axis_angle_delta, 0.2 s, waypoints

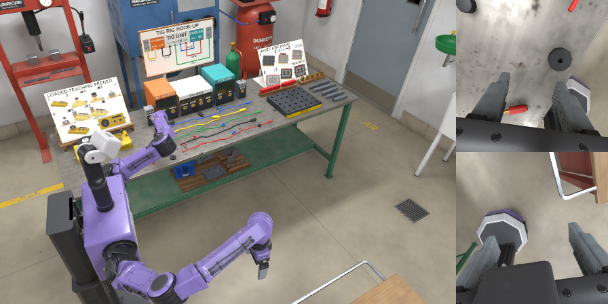R 517 -402 1122, 0 0 -100, 0 -100 0, 94. L 368 564 923, 0 0 -100, 39 -92 0, 58. Base. Camera 200 -975 2197, 26 71 -65, 94 -34 0

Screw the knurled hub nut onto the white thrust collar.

right position: 0.0 0.0 0.0
left position: 3.7 -2.0 -2.0; rotation: -0.10 -0.16 -0.98 2.5
base: 0.0 0.0 0.0
